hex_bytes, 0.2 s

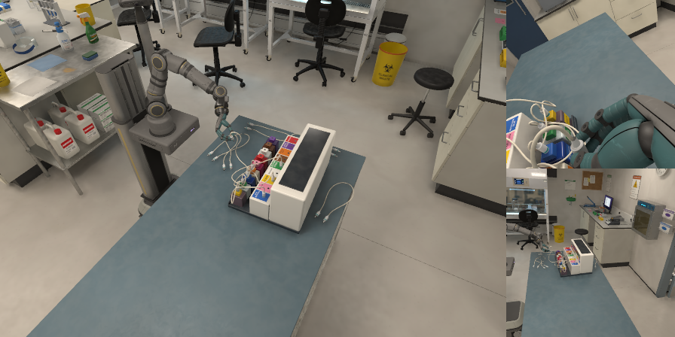R -109 906 1067, 69 44 -58, -72 38 -58, 8, tips 13 29 104, 21 49 106, 6 50 105. Base. Camera 1977, -1 72 69, 100 1 0

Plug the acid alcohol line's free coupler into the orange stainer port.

8FF69C9A39627DA707FFF800800800800800800800800800800800800
